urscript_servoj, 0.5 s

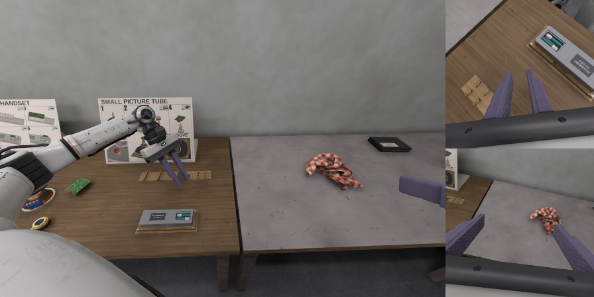R joints 49 67 -10 142 -97 78 30, 426 -186 370, 70 46 -54, 56 -83 1, 128. L joints 41 65 -40 84 -77 92 -89, 429 352 77, -9 -52 -85, -99 17 0, 26. Torso joints 347. Base. Head 27 39. Camera 146 39 547, 69 35 -63, 45 -89 0
servoj([0.8584, 1.1721, -0.1784, 2.4762, -1.6978, 1.3643, 0.5275]) # right
rq_move(0) # right
servoj([0.7133, 1.1396, -0.6950, 1.4635, -1.3444, 1.5975, -1.5535]) # left
rq_move(203) # left
set_torso([0.347])
set_base([0.000, 0.000, 0.0000])
set_head([0.4705, 0.6808])

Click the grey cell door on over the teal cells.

servoj([0.5679, 1.2082, -0.6147, 1.3708, -1.2291, 1.2915, -1.3233]) # left
set_base([0.000, 0.000, -0.0003])
set_head([0.4728, 0.6797])
